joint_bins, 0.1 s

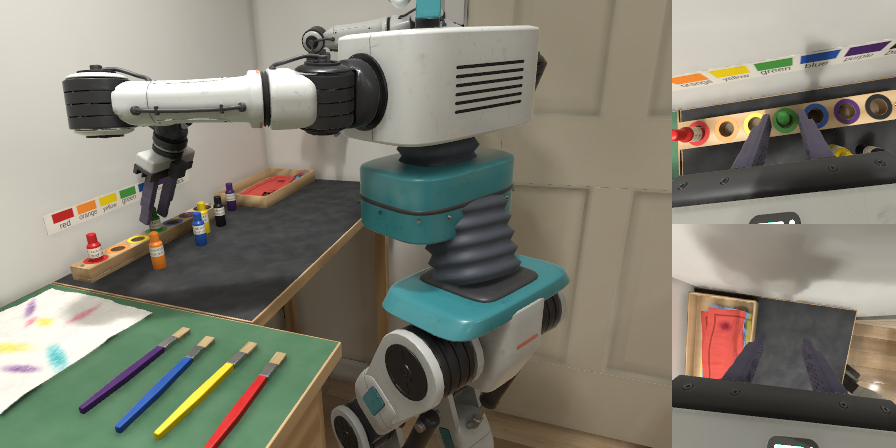R joints 111 12 -114 56 -74 86 -81, 619 -154 177, 13 -16 -98, -86 -50 -4, 60. L joints 96 65 -103 106 64 -74 76, 534 394 70, 38 22 -90, 50 -87 0, 43. Torso joints 310. Base. Camera -541 647 397, 77 -54 -34, -59 -80 -5

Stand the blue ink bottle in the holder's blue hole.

128 128 128 128 128 128 128 120 131 130 131 134 130 122 129 85 128 128 128 128
